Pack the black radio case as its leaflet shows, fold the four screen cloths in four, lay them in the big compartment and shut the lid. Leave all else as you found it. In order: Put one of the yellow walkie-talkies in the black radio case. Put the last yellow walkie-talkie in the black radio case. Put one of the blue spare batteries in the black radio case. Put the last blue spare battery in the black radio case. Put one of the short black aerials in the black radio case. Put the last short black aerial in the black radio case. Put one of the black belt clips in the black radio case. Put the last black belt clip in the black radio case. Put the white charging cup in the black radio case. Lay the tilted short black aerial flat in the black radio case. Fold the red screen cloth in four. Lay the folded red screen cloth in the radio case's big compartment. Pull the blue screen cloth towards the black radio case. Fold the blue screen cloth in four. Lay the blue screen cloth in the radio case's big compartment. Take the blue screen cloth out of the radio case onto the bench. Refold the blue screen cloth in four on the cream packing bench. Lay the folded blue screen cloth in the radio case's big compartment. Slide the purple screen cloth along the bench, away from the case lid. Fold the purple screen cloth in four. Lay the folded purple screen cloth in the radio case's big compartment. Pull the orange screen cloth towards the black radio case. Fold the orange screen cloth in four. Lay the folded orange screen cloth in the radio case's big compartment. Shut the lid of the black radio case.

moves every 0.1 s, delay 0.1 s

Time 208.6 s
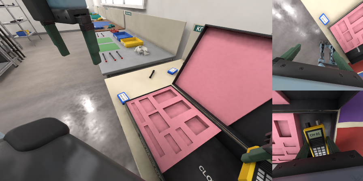C545 R575572253500600500562500421055e611486195 L461529309500600499591500459110e391484280 E525544

B521531487
B522534487
B523536486
B524537486
B525537485
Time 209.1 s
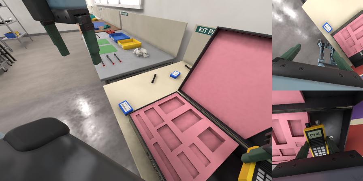C545 R575572253500600500562500421055e612486194 L461529309500600499591500459110e391484278 E525544

B525538485
B525538485
B525538485
B524537486
B523536486
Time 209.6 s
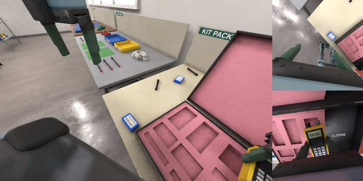C545 R575572253500600500562500421055e611486195 L461529309500600499591499459110e391484281 E525544

B523534487
B522532487
B520530488
B518527489
B516524491
